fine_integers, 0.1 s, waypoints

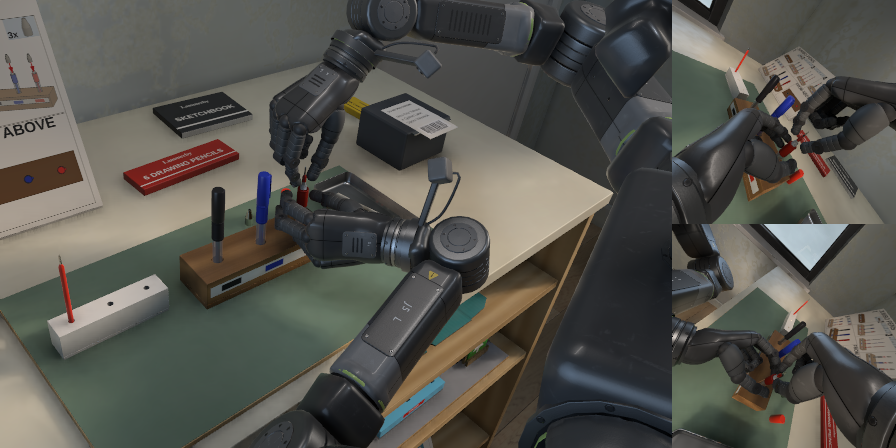R 480 -166 933, 1 6 -100, 28 96 6, 5, tips 15 32 125, 16 61 125, 6 44 74, -10 40 66, -21 39 60. L 478 -166 893, 85 -49 -21, -50 -87 0, 25, tips 15 -26 125, 23 -66 125, 6 -67 125, -10 -40 66, -22 -39 60. Base. Camera 136 432 1376, 35 -72 -60, -85 -51 12
48002,-16564,93268,4382,31028,913,488,1513,3239,12453,1562,6100,12536,615,4353,7404,-962,4014,6583,-2147,3913,5960,47805,-16581,89314,21426,-5711,17359,2526,1500,-2634,12476,2350,-6649,12526,605,-6670,12524,-1026,-3990,6599,-2165,-3879,5967,0,0,0

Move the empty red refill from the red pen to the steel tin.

48026,-16588,93306,4600,30947,911,0,1513,3839,12453,1562,5600,12536,606,4332,7352,-965,4021,6552,-2120,3889,5919,47832,-16516,89308,21406,-5735,17345,2554,1425,-2612,12477,2347,-6656,12525,603,-6717,12522,-1033,-3988,6586,-2135,-3871,5972,4,-10,-6
